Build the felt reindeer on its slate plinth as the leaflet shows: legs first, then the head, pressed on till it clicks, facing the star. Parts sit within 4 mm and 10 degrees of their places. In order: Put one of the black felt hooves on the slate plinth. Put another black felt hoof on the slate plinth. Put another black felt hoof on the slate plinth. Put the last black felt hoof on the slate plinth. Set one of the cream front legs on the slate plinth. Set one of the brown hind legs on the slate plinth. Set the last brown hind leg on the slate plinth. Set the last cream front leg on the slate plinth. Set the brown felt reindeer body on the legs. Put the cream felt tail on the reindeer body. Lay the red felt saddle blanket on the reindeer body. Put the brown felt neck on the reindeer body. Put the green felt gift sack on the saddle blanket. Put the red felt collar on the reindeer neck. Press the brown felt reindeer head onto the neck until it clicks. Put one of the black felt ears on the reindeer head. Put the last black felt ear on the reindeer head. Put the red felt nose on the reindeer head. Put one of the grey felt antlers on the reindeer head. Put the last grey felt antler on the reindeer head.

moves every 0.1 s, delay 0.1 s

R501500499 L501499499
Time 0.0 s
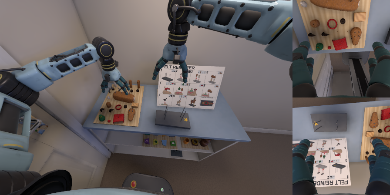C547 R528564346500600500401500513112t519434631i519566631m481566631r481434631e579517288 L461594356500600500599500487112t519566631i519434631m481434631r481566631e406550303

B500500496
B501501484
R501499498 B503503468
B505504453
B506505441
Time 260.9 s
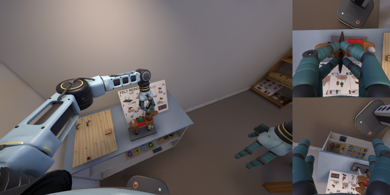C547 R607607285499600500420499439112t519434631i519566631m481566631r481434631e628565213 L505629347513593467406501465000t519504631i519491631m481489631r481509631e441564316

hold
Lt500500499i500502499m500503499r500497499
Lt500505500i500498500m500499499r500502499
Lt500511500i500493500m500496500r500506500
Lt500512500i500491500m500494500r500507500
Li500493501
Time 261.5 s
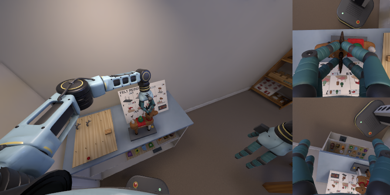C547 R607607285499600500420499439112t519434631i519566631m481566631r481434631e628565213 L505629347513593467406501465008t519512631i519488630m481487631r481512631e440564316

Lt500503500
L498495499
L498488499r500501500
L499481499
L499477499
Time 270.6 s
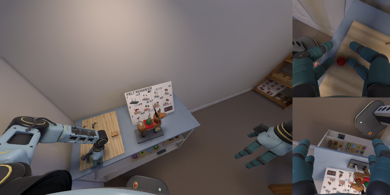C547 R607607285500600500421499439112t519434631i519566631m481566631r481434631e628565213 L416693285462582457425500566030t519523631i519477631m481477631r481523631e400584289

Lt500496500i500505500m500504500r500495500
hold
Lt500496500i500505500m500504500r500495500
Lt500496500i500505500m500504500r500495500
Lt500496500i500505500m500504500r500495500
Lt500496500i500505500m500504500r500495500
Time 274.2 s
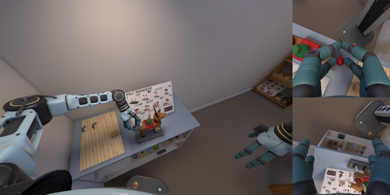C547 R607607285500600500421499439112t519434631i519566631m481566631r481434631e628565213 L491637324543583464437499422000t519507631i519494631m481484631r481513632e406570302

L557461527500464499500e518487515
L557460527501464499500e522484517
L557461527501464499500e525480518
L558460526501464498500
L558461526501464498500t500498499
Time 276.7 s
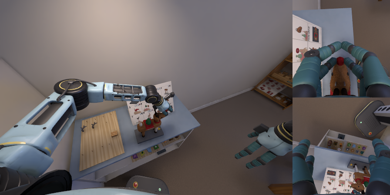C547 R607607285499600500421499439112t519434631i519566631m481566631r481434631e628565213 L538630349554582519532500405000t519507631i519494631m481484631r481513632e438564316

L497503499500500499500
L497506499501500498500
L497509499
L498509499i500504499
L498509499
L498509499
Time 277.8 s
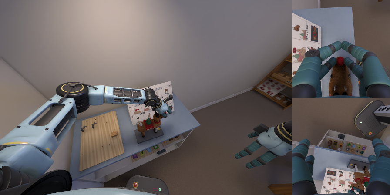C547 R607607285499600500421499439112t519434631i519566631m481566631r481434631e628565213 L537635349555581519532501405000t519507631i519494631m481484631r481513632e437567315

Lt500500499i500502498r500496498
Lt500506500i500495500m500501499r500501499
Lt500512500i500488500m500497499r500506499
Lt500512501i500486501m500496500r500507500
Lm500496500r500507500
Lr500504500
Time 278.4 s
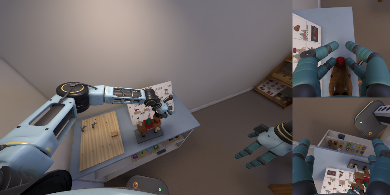C547 R607607285499600500421499439112t519434631i519566631m481566631r481434631e628565213 L537635349555581519532501405019t519519631i519483631m481481631r481518631e438567315

Lm500499500
hold
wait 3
L495488498t500499499i500501499m500502500r500498500
L491477497
L487462495t500499500i500501500e482480500
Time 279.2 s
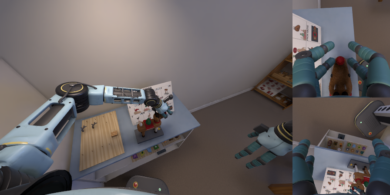C547 R607607285499600500421499439112t519434631i519566631m481566631r481434631e628565213 L536631348555581520533501405023t519519631i519480631m481481631r481519631e436566315

L482454494500501500500e477474499
L473451494500506501500
L463457495500513502500
L451474497500523503500
L441493499500532504500
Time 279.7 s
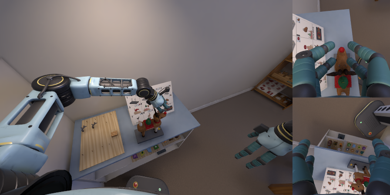C547 R607607285499600500421499439112t519434631i519566631m481566631r481434631e628565213 L526616347556582514522502403022t519519631i519481631m481481631r481519631e424558313

L435510501499538504500
L433520502499541505500
L433525502500542505500
L433527501500542505500e488512492
L433527501501542504500e493509495
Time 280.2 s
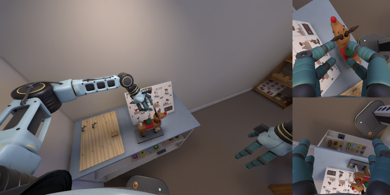C547 R607607285499600500421499439112t519434631i519566631m481566631r481434631e628565213 L501623347550586487470502404022t519519631i519481631m481481631r481519631e413563308

L433527501501542504500
L433527501502543504500
L433527501502543504500
L434527501503543504500
L434527501504542504500
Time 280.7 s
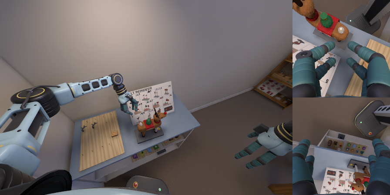C547 R607607285500600500421499439112t519434631i519566631m481566631r481434631e628565213 L475634347532588466424502436022t519519631i519481631m481481631r481519631e412566307

L434527500504542503500e500504499
L433527500504542503500e499502499
L433527500505542503500e497501499
L433527500505542502500
L433527500505542501500
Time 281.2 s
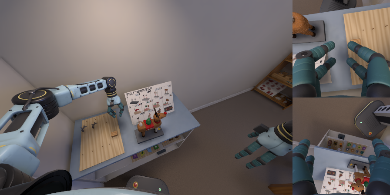C547 R607607285500600500421499439112t519434631i519566631m481566631r481434631e628565213 L449644347508591460401502486022t519519631i519481631m481481631r481519631e411568305

L433527499505543501500
L433527499505543500500
L433527499505543500500
L432527499505542499500
L433527499505542499500e482501486
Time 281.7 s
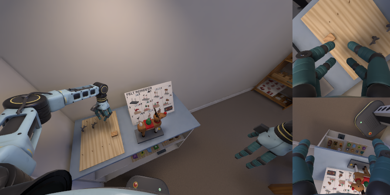C547 R607607285499600500421499439112t519434631i519566631m481566631r481434631e628565213 L423655347488594468409503542022t519519631i519481631m481481631r481519631e405569301

L432527499504542498500
L432527499504543498500
L432527499504542497500
L436527499505540498500
L451528498504531498500
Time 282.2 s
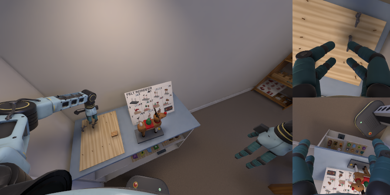C547 R607607285500600500421499439112t519434631i519566631m481566631r481434631e629565213 L395667348477596485449502586022t519519631i519481631m481481631r481519631e398570294

L468528498503521499500
L484521498
L493512499
hold
hold
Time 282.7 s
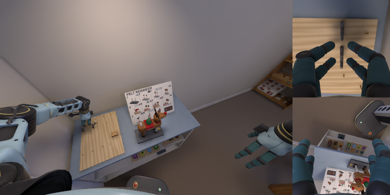C547 R607607285500600500421499439112t519434631i519566631m481566631r481434631e629565213 L389673348476597489461501592022t519519631i519481631m481481631r481519631e397574292

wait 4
L501500499
hold
hold
hold
L501507500
L501515501501501501500
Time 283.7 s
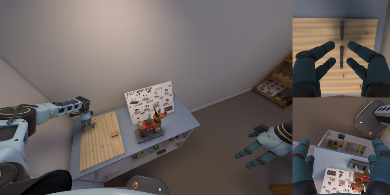C547 R607607285500600500421500439112t519434631i519566631m481566631r481434631e629565213 L389673348476597490461501592022t519519631i519481631m481481631r481519631e398574293

L501521501
L500523500
L500523500
L500522499
L500516499
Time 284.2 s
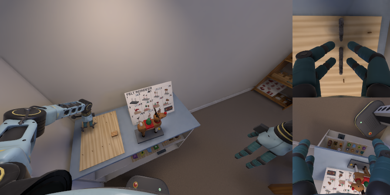C547 R607607285500600500421500439112t519434631i519566631m481566631r481434631e629565213 L389682348476596490462500593022t519519631i519481631m481481631r481519631e403580295

hold
hold
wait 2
Lm500502501r500498501
hold
hold
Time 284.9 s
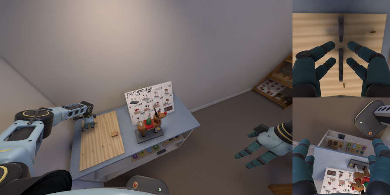C547 R607607285500600500421500439112t519434631i519566631m481566631r481434631e629565213 L389685348475596490462499593022t519519631i519481631m481482631r481518631e404582295

Lm500502501r500498501
Lm500503500r500497500
Lm500503500r500497500
Lm500504500r500496500
Lm500504500r500496500
Lm500504499r500496499
Lm500503499r500497499
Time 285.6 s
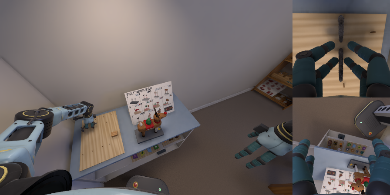C547 R607607285500600500421500439112t519434631i519566631m481566631r481434631e629565213 L389685348475596490462499593022t519519631i519481631m481488632r481512632e404582295

hold
Lm500503499r500496499
Lm500505498r500495499
hold
L500497499m500506498r500495498
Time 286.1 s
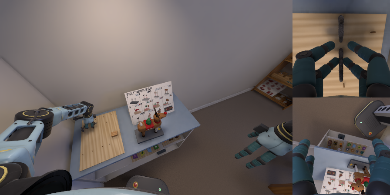C547 R607607285500600500421500439112t519434631i519566631m481566631r481434631e629565213 L389685348475596490462499593022t519519631i519481631m481489631r481510632e404582295

L500487499m500505498e493488500
L502474498500499500500m500505498
L513462495500496499500
L526456491500491499500
L543457486500486499500
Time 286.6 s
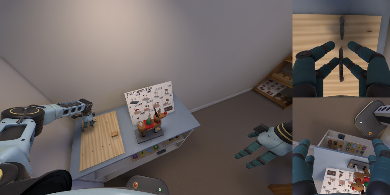C547 R607607285500600500421499439112t519434631i519566631m481566631r481434631e629565213 L392675347476597490459499591022t519519631i519481631m481490631r481510631e399574293

L555460483500482499500
L562464482500479499500
L565466481499478498500
L566467482499478498500e502490505
L567467483499478498500e505490508
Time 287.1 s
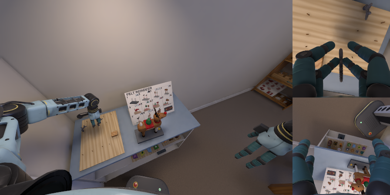C547 R607607285500600500421499439112t519434631i519566631m481566631r481434631e629565213 L418660341481597485435499576022t519519631i519481631m481490631r481510631e395568292

L567467484500478499500e509491512
L568467486500478499500
L568466488500477499500
L568466490500477498500
L568466491500477498500
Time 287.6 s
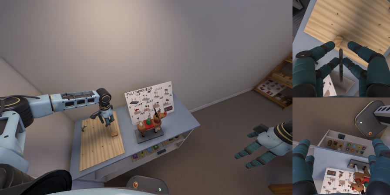C547 R607607285500600500421499439112t519434631i519566631m481566631r481434631e628565213 L442648337487597482417499555022t519519631i519481631m481490631r481510631e399565297

L568467493500478499500
L569467495500478499500e531495525
L569467497501478499500
L568466499501477499500
L568466501501478499500
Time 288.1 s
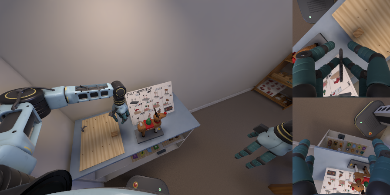C547 R607607285500600500421500439112t519434631i519566631m481566631r481434631e628565213 L471634336494598480403499525022t519519631i519481631m481490631r481510631e410563306

L567466503501478499500
L567467505501478499500e547492521
L567467507501478499500e550490519
L567467509501478499500e552489516
L567467510502478499500e557488514
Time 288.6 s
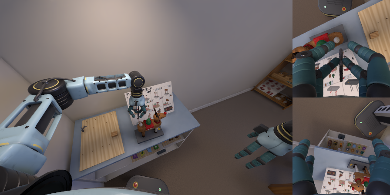C547 R607607285500600500421500439112t519434631i519566631m481566631r481434631e628565213 L496623338499598480400499498022t519519631i519481631m481490631r481510631e428560314

L567468511502479500500
L566470511502479500500
L562477511502480500500
L545494508502485499500
L526511504
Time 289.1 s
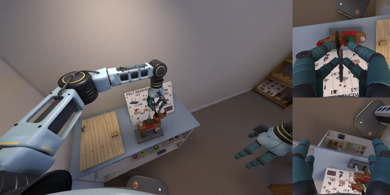C547 R607607285500600500421499439112t519434631i519566631m481566631r481434631e628565213 L521613343504598482404498471022t519519631i519481631m481490631r481510631e451557317

L510516501501496499500
L501512500
hold
hold
L499500499
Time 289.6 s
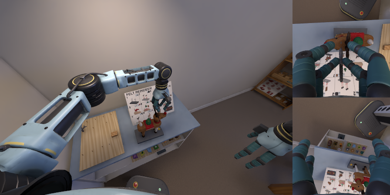C547 R607607285500600500421500439112t519434631i519566631m481566631r481434631e628565213 L524617344505598482405499467022t519519631i519481631m481490631r481510631e454559316

hold
hold
hold
L497499499
L497499499
hold
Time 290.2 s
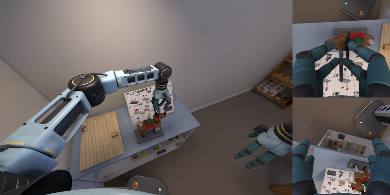C547 R606607285499600500421499439112t519434631i519566631m481566631r481434631e628565213 L523617344505598483405499467022t519519631i519481631m481490631r481510631e453559316

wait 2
L499504499501500501500
L499508499501499502500
L499511499
L499511499
L499511499
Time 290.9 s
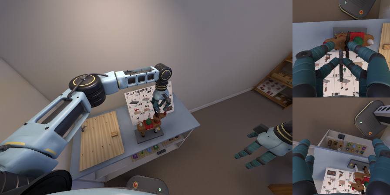C547 R607607285499600500421499439112t519434631i519566631m481566631r481434631e628565213 L523619344504599483406498467022t519519631i519481631m481490631r481510631e454560316

L498511499
L498512499
L498511499
L499508499e504501500
hold
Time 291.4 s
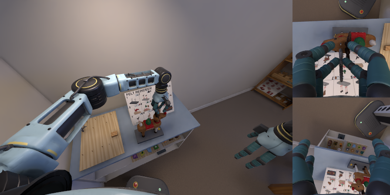C547 R606607285499600500421499439112t519434631i519566631m481566631r481434631e628565213 L523624344503599483406498467022t519519631i519481631m481490631r481509631e454562316

hold
hold
hold
Lm500498500r500502500
hold
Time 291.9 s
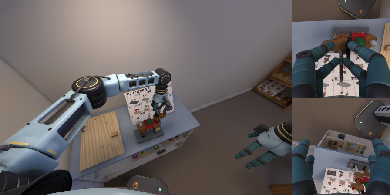C547 R607607285499600500421499439112t519434631i519566631m481566631r481434631e628565213 L523624344503599483406498467022t519519631i519481631m481489631r481511631e455561316

Lr500502500
Lm500498500r500502500
Lm500498500r500502500
Lr500502500
Lm500498500r500502500
Lm500498500r500502500
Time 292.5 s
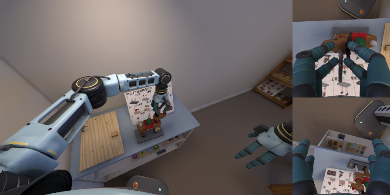C547 R606607285499600500421499439112t519434631i519566631m481566631r481434631e628565213 L523624344503599483406498467022t519519631i519481631m481485631r481514631e455561316

Lm500497500r500502500
Lr500503500
Lm500497500
Lr500503500
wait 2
L498488499m500499500r500501500
L497475499r500501500
L494460499500502500500m500499500
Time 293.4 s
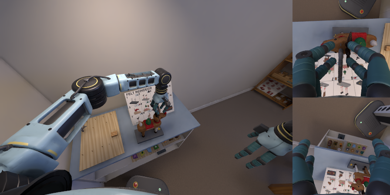C547 R606607285499600500421499439112t519434631i519566631m481566631r481434631e628565213 L523623344503599483406498467022t519519631i519481631m481482631r481518631e454560316

L487454498499504500500
L470467498498509500500
L452488498498513500500e461493502
L438508499497517500500
L432519499497519500500
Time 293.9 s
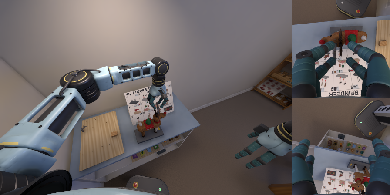C547 R606607285499600500421499439112t519434631i519566631m481566631r481434631e628565213 L514611344502598482403498476022t519519631i519481631m481481631r481519631e442556317

L430525498496519500500
L431527498496519500500
L431528498496520500500e454509488
L431528498497520500500
L430528498497520500500
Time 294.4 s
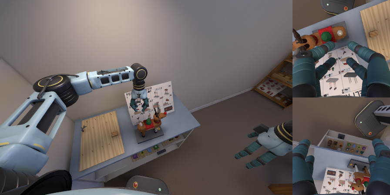C547 R607607285499600500421499439112t519434631i519566631m481566631r481434631e628565213 L488621343498598478400498502022t519519631i519481631m481481631r481519631e423560313

L430527498497519500500
L430528498497519501500
L431527498497519501500
L432527498497520501500e470503481
L432527498497520501500
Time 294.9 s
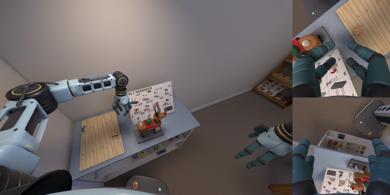C547 R607607285499600500421499439112t519434631i519566631m481566631r481434631e628565213 L461632343492597476404499528022t519519631i519481631m481481631r481519631e408563305

L432527498497520501500
L432527498498519502500
L432526498498519502500
L432526498498519502500
L432527498498519502500
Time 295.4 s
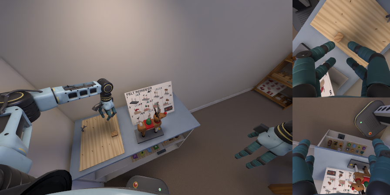C547 R607607285499600500421499439112t519434631i519566631m481566631r481434631e628565213 L432644342484596476416500554022t519519631i519481631m481481631r481519631e399564297

L432527498498520503500e486502485
L432527498499520503500e487501486
L433526498499520503500
L432526498499519503500
L432526498499519503500
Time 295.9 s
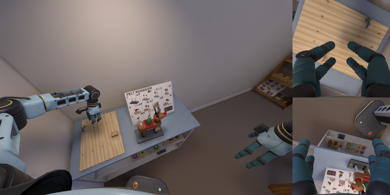C547 R607607285500600500421499439112t519434631i519566631m481566631r481434631e628565213 L407653342476594478432499573022t519519631i519481631m481481631r481519631e394565291

L432526498499519503500
L433527498499520502500
L433527498499520502500
L437527498499519502500
L451527499500514502500
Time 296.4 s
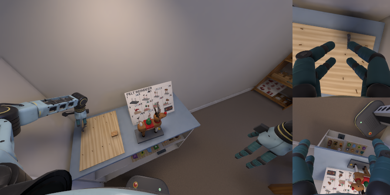C547 R607607285500600500421500439112t519434631i519566631m481566631r481434631e629565213 L381664341468593483453501588022t519519631i519481631m481481631r481519631e392569288

L469527499500509502500
L485520500
L495512500501502501500
hold
hold
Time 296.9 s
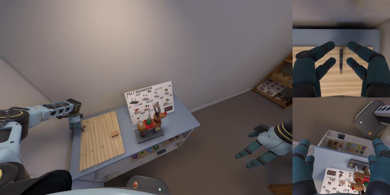C547 R607607285500600500421500439112t519434631i519566631m481566631r481434631e629565213 L370672340465593485462501593022t519519631i519481631m481481631r481519631e395573289

hold
hold
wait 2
L501499499
L502499500
hold
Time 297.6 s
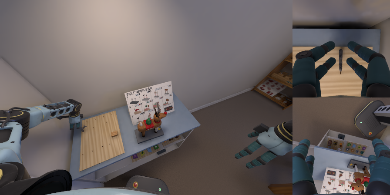C547 R607607285500600500421500439112t519434631i519566631m481566631r481434631e629565213 L370673341465593486462500593022t519519631i519481631m481481631r481519631e394573289

hold
hold
L501507499
L502515498e509508506
L502522498e514513509
L501524498
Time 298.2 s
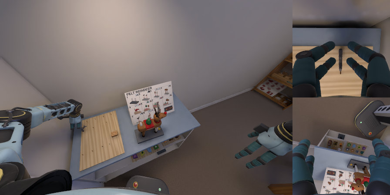C547 R607607285500600500421500439112t519434631i519566631m481566631r481434631e629565213 L371675341465593486462500593022t519519631i519481631m481481631r481519631e397575291

L501524499
L501522499
L500516499
hold
hold
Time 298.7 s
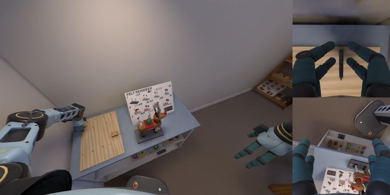C547 R607607285500600500421500439112t519434631i519566631m481566631r481434631e629565213 L371684341465593486462500593022t519519631i519481631m481481631r481519631e402582293

hold
hold
Lm500502501r500498501
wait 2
Lm500503500r500497500
Lm500504500r500496500
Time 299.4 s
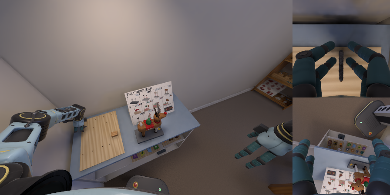C547 R607607285500600500421500439112t519434631i519566631m481566631r481434631e629565213 L371685341465593486462500593022t519519631i519481631m481483632r481517632e402582293

hold
Lm500504500r500496500
Lm500504499r500496499
Lm500504499r500496499
hold
Lm500503499r500497499
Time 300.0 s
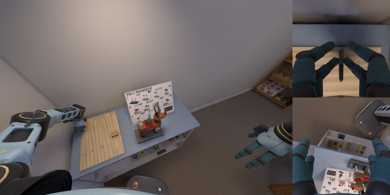C547 R607607285500600500421500439112t519434631i519566631m481566631r481434631e629565213 L371685341465593486462500593022t519519631i519481631m481489632r481511632e402582293

Lm500504499r500496499
Lm500505498r500495498
Lm500505498r500494498
L501497499m500505498r500495498
L500487499m500505498
L502475499
L512464501500503500500
L525458504500507499500
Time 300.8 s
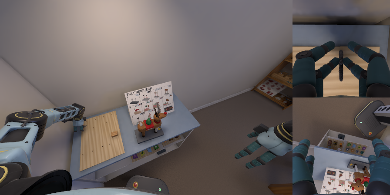C547 R607607285500600500421499439112t519434631i519566631m481566631r481434631e629565213 L371680341465593486463500593022t519519631i519481631m481490631r481510631e398577291

L542459508500513499500
L554464510500516499500
L562468512500519499500e497482503
L566471513500520499500
L567471513499520499500
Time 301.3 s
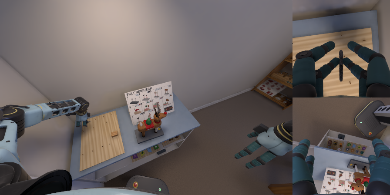C547 R607607285500600500421500439112t519434631i519566631m481566631r481434631e629565213 L389666345464593493480499598022t519519631i519481631m481490631r481510631e393568290

L567472512499520499500
L567472511499520498500
L567472509500520498500
L567471508500520498500
L567471507500520499500e517490519
